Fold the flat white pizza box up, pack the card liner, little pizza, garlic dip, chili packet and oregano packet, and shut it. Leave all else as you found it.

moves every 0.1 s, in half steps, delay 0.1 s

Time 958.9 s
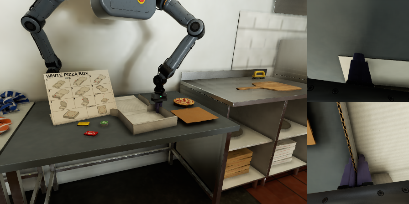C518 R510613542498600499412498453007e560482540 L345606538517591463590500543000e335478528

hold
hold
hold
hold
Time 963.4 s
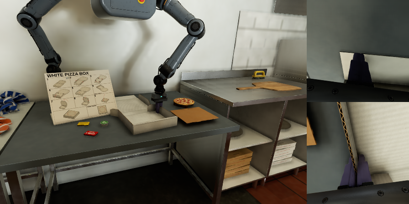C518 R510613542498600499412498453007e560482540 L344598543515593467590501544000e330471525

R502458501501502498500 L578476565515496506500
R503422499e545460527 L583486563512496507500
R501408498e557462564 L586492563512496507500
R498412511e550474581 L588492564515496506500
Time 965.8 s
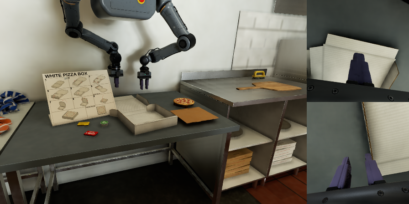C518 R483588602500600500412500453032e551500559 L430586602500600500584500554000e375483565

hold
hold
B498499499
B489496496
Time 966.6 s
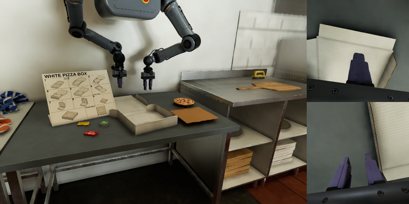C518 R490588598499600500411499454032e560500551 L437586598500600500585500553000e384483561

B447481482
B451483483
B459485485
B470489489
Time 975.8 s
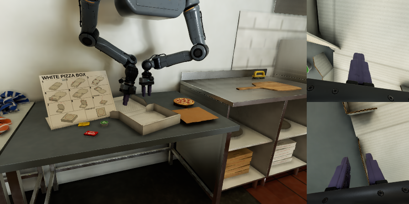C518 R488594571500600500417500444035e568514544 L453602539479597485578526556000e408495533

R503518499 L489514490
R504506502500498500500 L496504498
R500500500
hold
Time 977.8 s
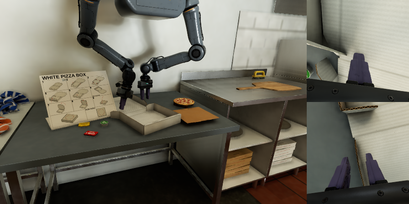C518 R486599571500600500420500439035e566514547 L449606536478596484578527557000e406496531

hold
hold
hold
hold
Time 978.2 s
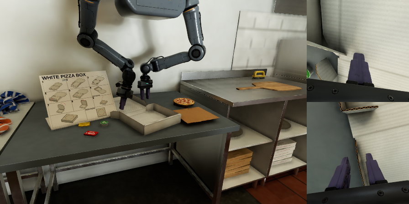C518 R486599571500600500420500439035e566514547 L449606536478596484578527557000e406496531

R500536500
R500568500
R499558502e487502533
R500534500500500500465
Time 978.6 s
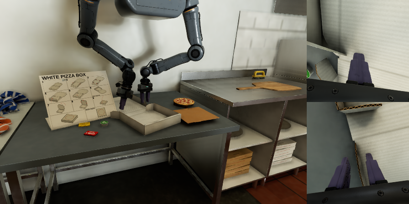C518 R486606571500600500420500440035e565514551 L449606536478596484578527557000e406496531

R502516501
R500508500
hold
hold
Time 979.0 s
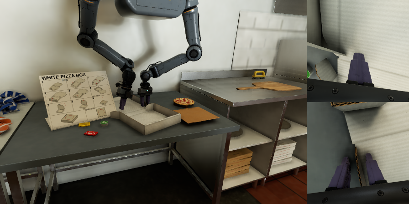C518 R486611571500600500420500440034e563514554 L449606536478596484578527557000e406496531

hold
L502500501
R501502498
R501506498
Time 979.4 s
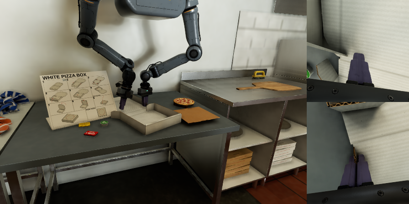C518 R486611571500600500420500440006e563514554 L449606536478596484578527557000e406496531

R500508500
hold
R500506500500500500500
hold
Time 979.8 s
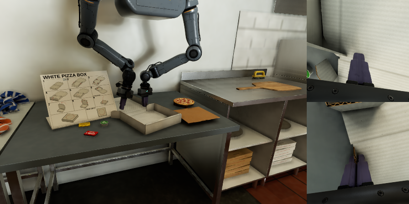C518 R486612571500600500420500439006e563515554 L449606536478596484578527557000e407496531

hold
R503506499
hold
hold
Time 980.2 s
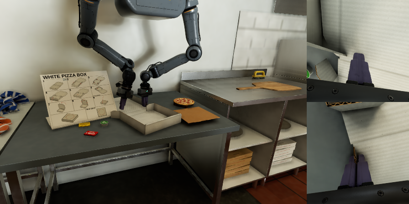C518 R486612571500600500421500439006e563515554 L449606536478596484578527557000e407496531

hold
hold
hold
hold
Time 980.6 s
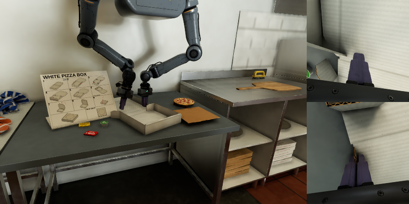C518 R486612571500600500420500439006e563514554 L449606536478596484578527557000e407496531

hold
hold
L496514489500498500500
L494528480500494500500
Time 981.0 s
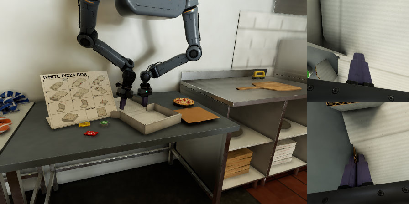C518 R486612571500600500421500439006e563514554 L449606536478596484578527557000e407496531

L489524477
L485514484
L486506491
L492502494
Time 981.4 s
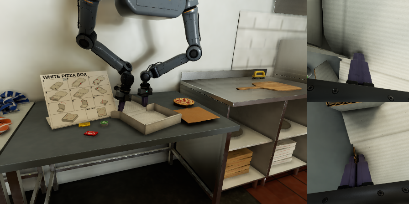C518 R486612571500600500421500439006e563514554 L447611532478596484576528559000e405498528

R504506502 L494500495
R506506505 L494500493
R508506506 L493500492
R510506507 L489500490
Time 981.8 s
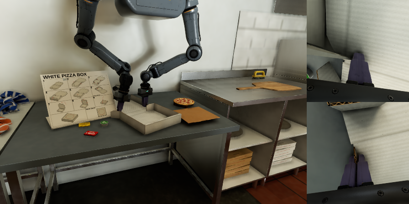C518 R486612571499600500421499439006e563514554 L446611532478596484576527559000e404498527

R511506510 L488502488
R515506511 L486502487
L485504484
hold
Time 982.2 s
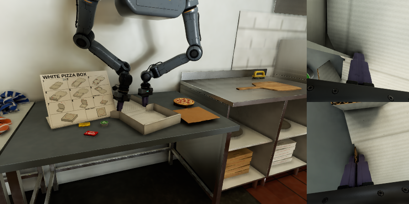C518 R486612571498600499421498439007e564514554 L446610531479597485576526559000e402497527

R512506512
hold
hold
L486506487
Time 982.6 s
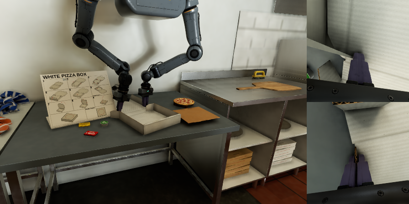C518 R486612571498600499421497438007e564514554 L445610531480597485576525559000e402497527

hold
hold
hold
hold
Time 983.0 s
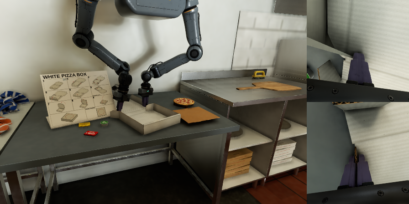C518 R486612571497600499421497439007e564514554 L445610531480597485576525559000e402497527

hold
hold
hold
hold
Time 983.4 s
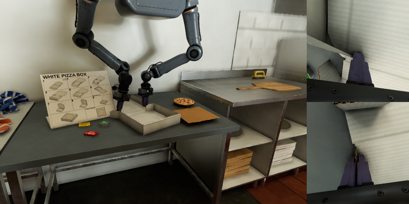C518 R486612571498600499421498439007e564514554 L445610531480597485576525559000e402497527

hold
hold
hold
hold
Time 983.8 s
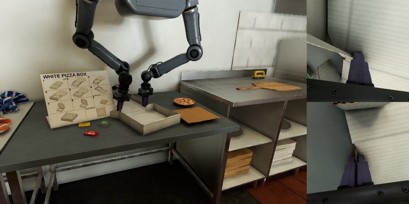C518 R486612571498600499421498439007e564514554 L446610531480597485577525559000e402497527

hold
hold
hold
hold
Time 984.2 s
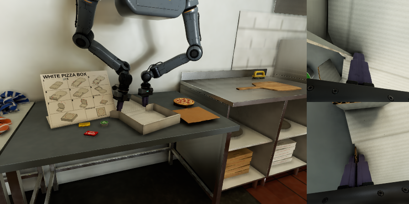C518 R486612571498600499421498439007e564514554 L445610531479597485576525559000e402497527

hold
hold
hold
hold
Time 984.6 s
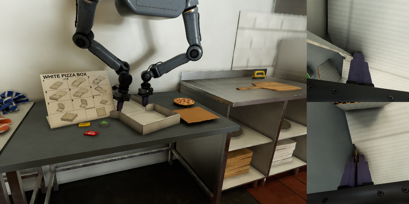C518 R486612571498600499421498439007e564514554 L445610531479597485576525559000e402497527

hold
hold
hold
hold
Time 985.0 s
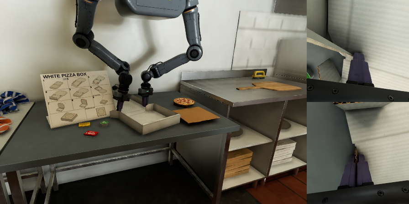C518 R486612571498600499421498439007e564514554 L445610531479597485577525559000e402497527

hold
hold
hold
hold
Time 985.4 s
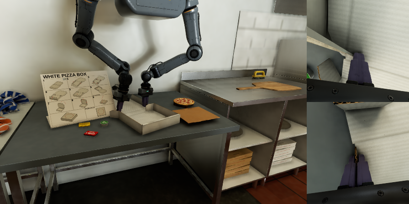C518 R486612571498600499421498439007e564514554 L445610531479597485577525559000e402497527

hold
hold
hold
R514506513 L485506484
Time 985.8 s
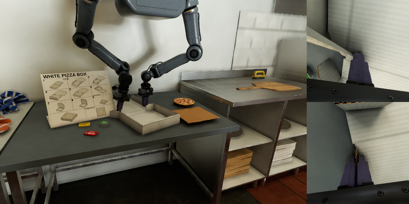C518 R486612571498600499421498439007e564514554 L445610531479597485577525559000e402497527

R516506514 L483504483
R517506515 L482504481
L481506480
R518506517 L481506480
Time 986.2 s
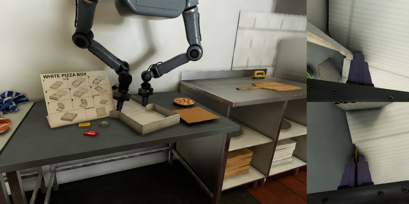C518 R486612571497600499421497439007e564514554 L445610531480597486577525559000e401497526

R520508518 L479506479
R524508520 L477508478
L477508478
R524508520
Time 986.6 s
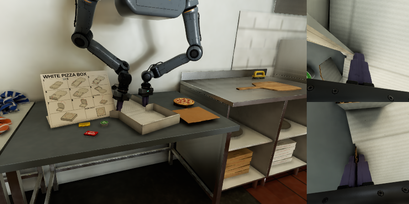C518 R486612571497600498421496439007e564514553 L445609531480597486577524559000e400497526

hold
hold
hold
hold
